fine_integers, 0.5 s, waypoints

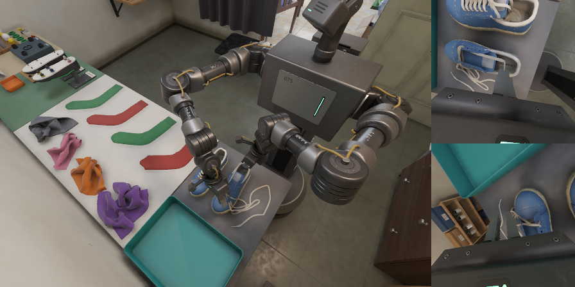R 577 -23 132, 15 43 -89, -18 -87 -46, 14. L 386 -46 140, 16 -22 -96, -99 -7 -15, 0. Base. Camera 767 148 920, -41 -39 -83, -65 76 -4
57705,-2281,13166,-26574,2958,-1432,1443,38628,-4606,14047,22141,-21098,4198,0,0,0,0

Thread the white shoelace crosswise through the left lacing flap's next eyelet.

57186,5797,8225,-27804,5124,-1051,1443,37298,-4739,14056,22287,-21502,5716,24,35,-1,11
